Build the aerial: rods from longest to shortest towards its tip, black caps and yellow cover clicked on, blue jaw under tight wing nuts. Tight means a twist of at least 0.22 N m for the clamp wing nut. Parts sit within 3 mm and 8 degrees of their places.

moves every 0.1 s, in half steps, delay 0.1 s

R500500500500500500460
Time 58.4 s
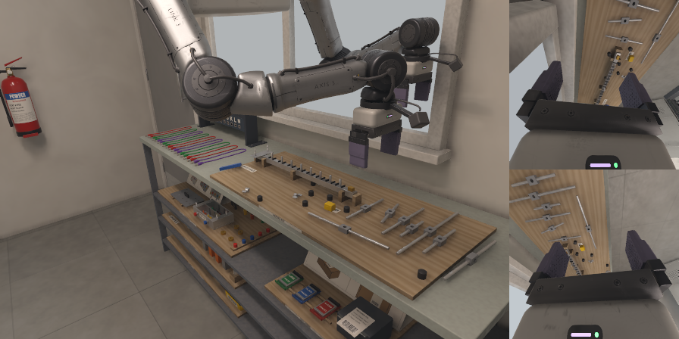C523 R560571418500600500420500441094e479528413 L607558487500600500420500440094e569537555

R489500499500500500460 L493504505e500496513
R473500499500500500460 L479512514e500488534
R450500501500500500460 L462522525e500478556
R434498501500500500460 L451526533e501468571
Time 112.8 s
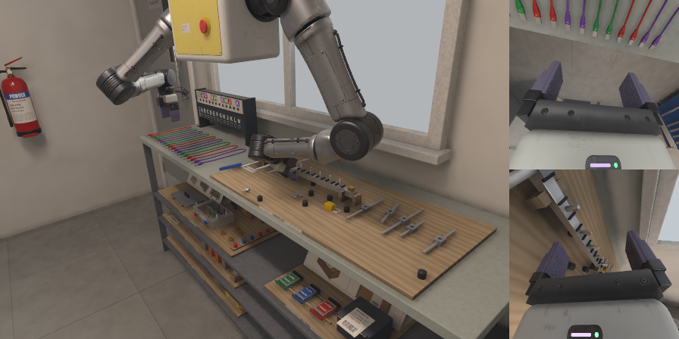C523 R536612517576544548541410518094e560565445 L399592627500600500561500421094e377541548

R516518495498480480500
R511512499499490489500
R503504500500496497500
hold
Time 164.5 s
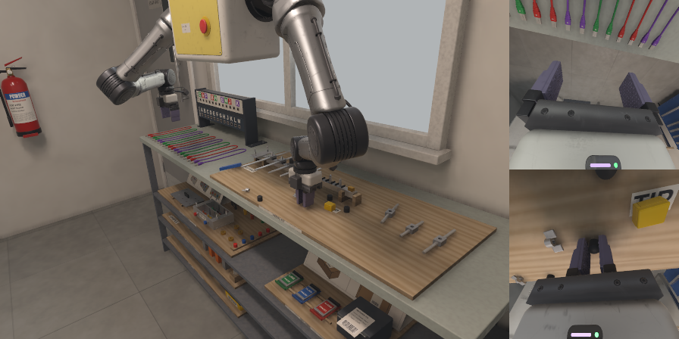C523 R532632484500600500559500420017e538554409 L399592627500600500561500421094e377541548

hold
R498480506
R498458516
R493450535
R489450557
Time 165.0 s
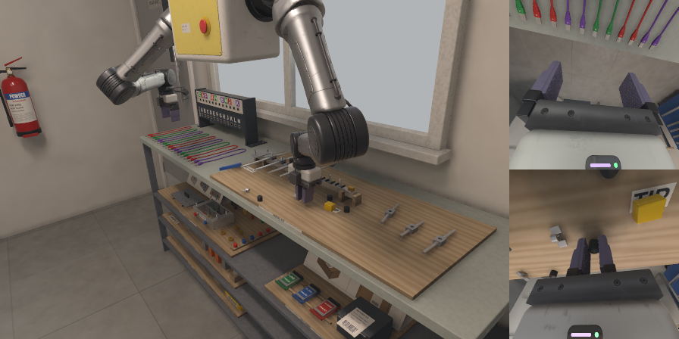C523 R532626486500600500559500420017e538554410 L399592627500600500561500421094e377541548

R486456577e492544557
R484462589e488552574
R482468595e482552585
R479472595
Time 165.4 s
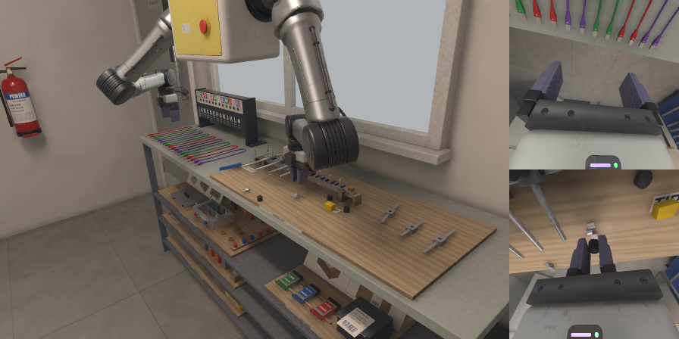C523 R528617503500600500559500420017e535565425 L399592627500600500561500421094e377541548

R481474597
R482472595
R482472595
R481474597
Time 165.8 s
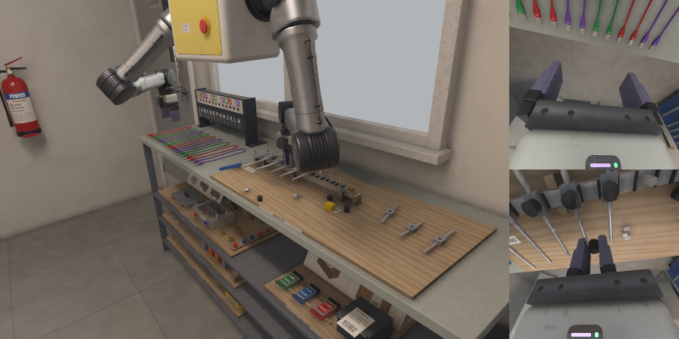C523 R524611524500600500559500420017e530573446 L399592627500600500561500421094e377541548

R481476597
R483482593e490512598
R485496585e493506588
R486510570e492502569
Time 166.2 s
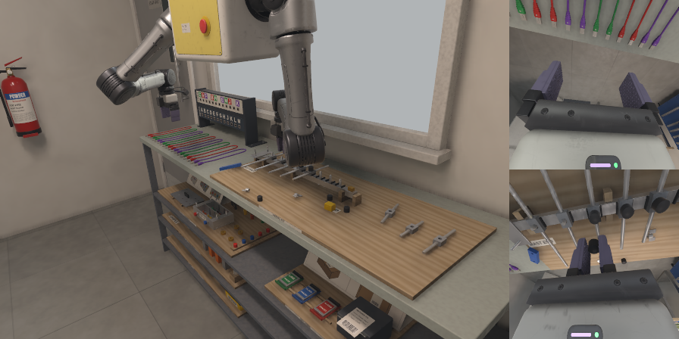C523 R520606544500600500559500420017e527576467 L399592627500600500561500421094e377541548

R489524547
R494532524
R499524507
hold
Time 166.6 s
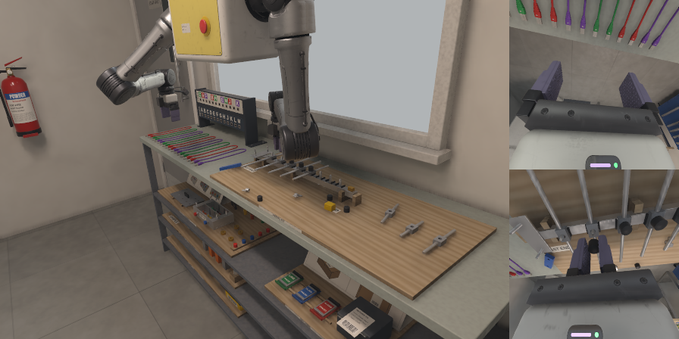C523 R519612553500600500559500420017e526576473 L399592627500600500561500421094e377541548

hold
hold
R500506500
R500512500
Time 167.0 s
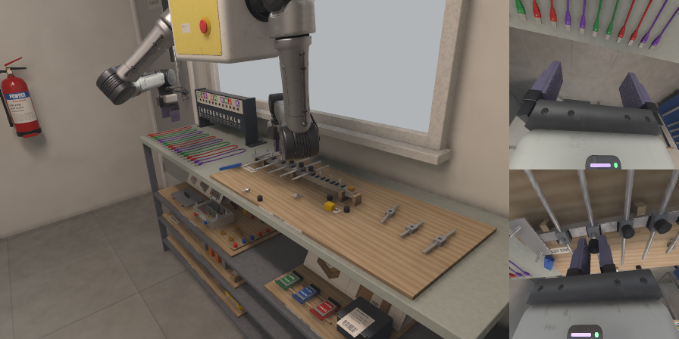C523 R519612553500600500559500420017e526576473 L399592627500600500561500421094e377541548

R500514500
R500514500
R500516500
R500516500
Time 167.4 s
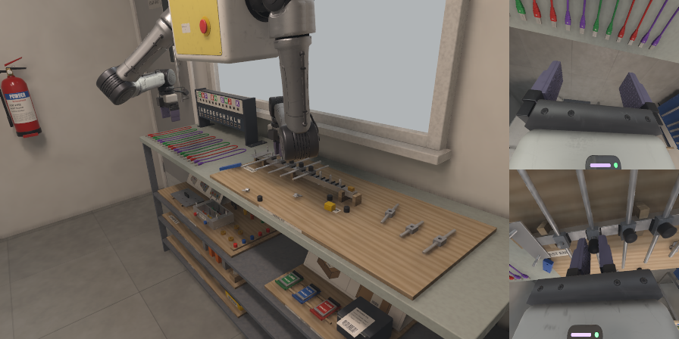C523 R519616553500600500559500420017e526576472 L399592627500600500561500421094e377541548

R501514498
R500510500500500500510
R500504500500500500507
hold
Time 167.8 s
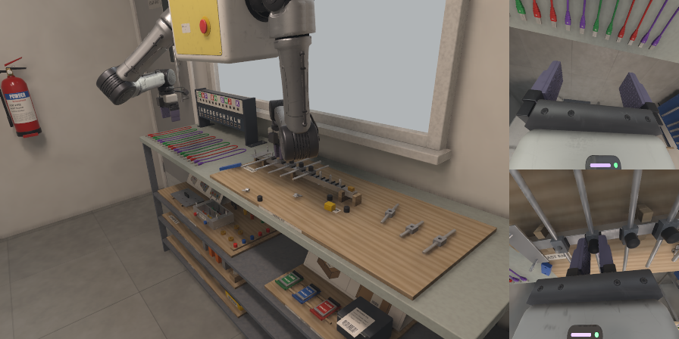C523 R519618553500600500559500420017e526576472 L399592627500600500561500421094e377541548

hold
hold
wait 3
R500492500
R500482500
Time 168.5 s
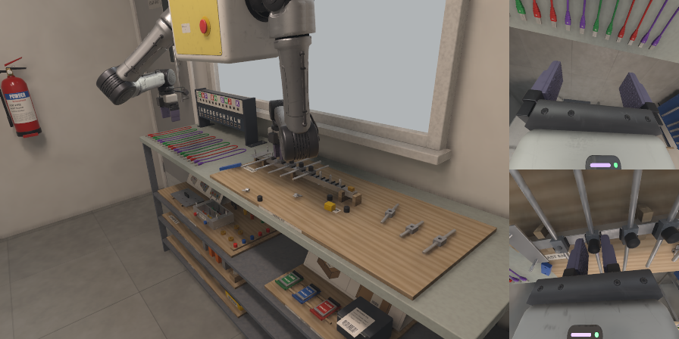C523 R519618553500600500559500420024e526576472 L399592627500600500561500421094e377541548

R500480500
R500486500
hold
hold
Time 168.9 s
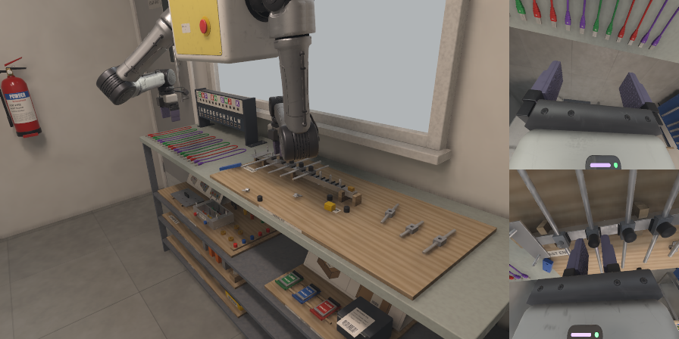C523 R519614553500600500559500420024e526576472 L399592627500600500561500421094e377541548

R500500500500500500476
hold
hold
hold
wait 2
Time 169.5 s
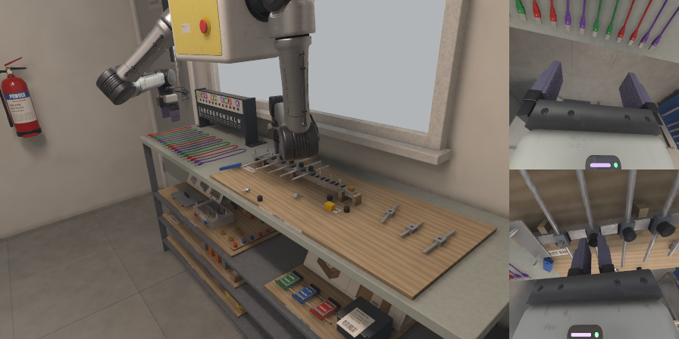C523 R519614553500600500559500420005e526576472 L399592627500600500561500421094e377541548

hold
hold
hold
R500506500
R500514500
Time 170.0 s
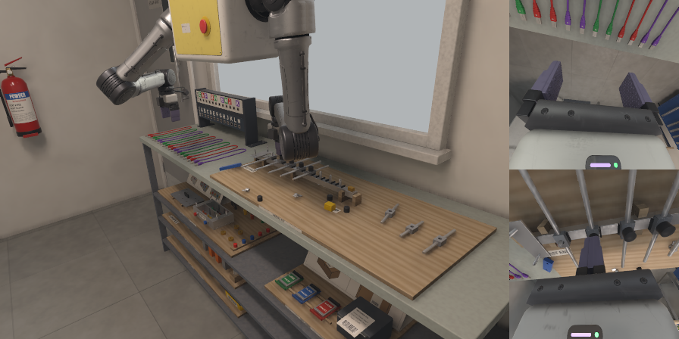C523 R519614553500600500559500420000e526576472 L399592627500600500561500421094e377541548

R500518500
R500522500
R500526500
R500530500
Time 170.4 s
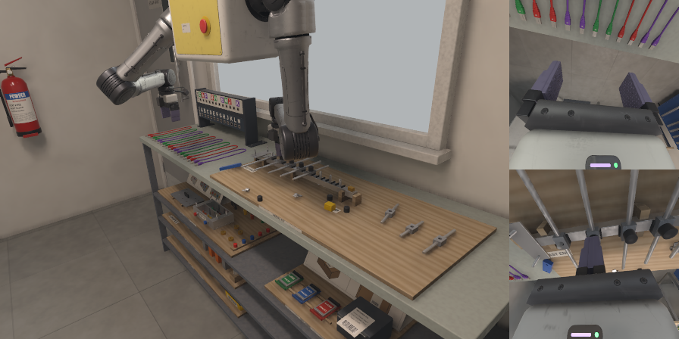C523 R519615553500600500559500420000e526576472 L399592627500600500561500421094e377541548

hold
hold
R500510500
R499490494500500500528
R491478475
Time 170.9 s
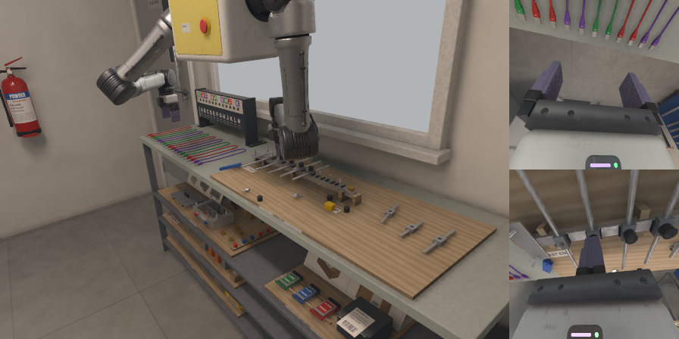C523 R519615553500600500559500420000e526576472 L399592627500600500561500421094e377541548

R482474451
R472490425e496498431
R465506412
R462516405
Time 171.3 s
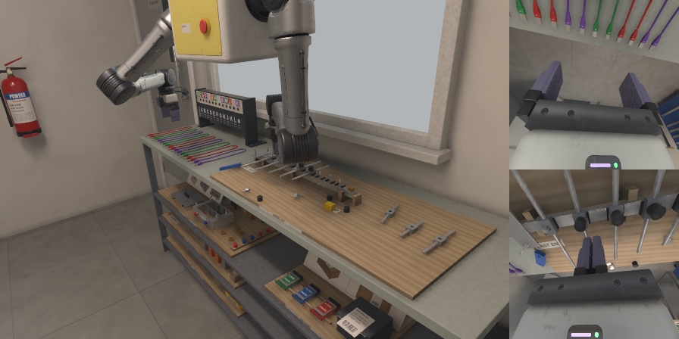C523 R514612541500600500560500420011e524576458 L399592627500600500561500421094e377541548

R462518405
R464518406
R467518406
R465518407e498470415
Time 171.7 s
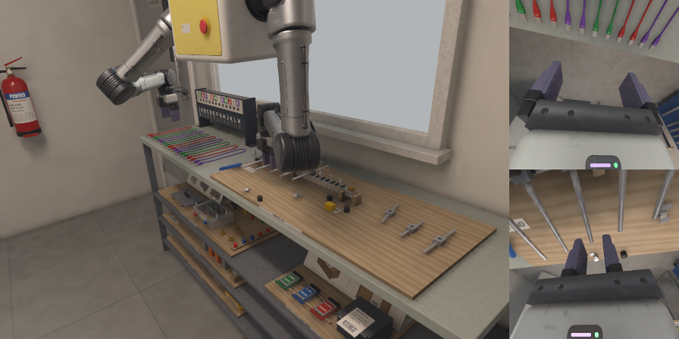C523 R506616521500600500559500420028e521572438 L399592627500600500561500421094e377541548

R466518410e500468422
R470516421e500468432
R473512434e498472443
R481510450
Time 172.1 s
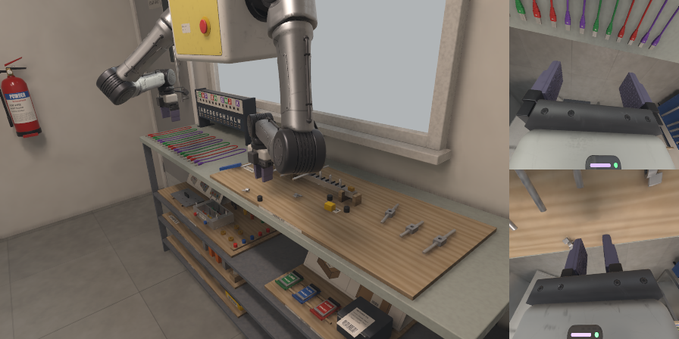C523 R499619503500600500559500420028e521565423 L399592627500600500561500421094e377541548

R485508463
R492504481
hold
R502500501
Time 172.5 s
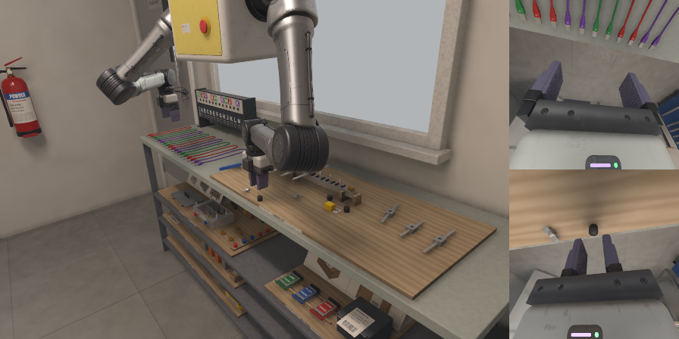C523 R496620496500600500559500420028e521563419 L399592627500600500561500421094e377541548

hold
R500502500
R499516502
R500530503500502500500
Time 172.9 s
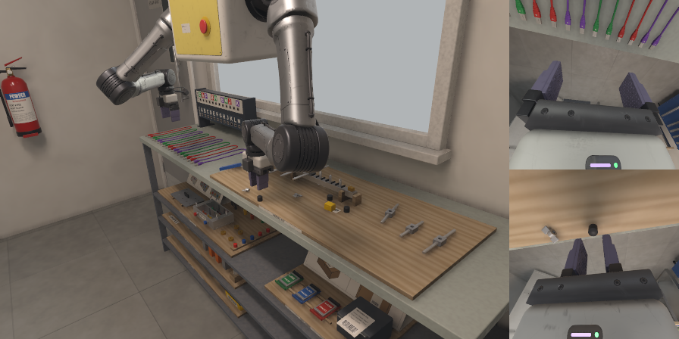C523 R496622496500600500559500420028e521563419 L399592627500600500561500421094e377541548

R500538503
R500540500
R500534500
R500526500
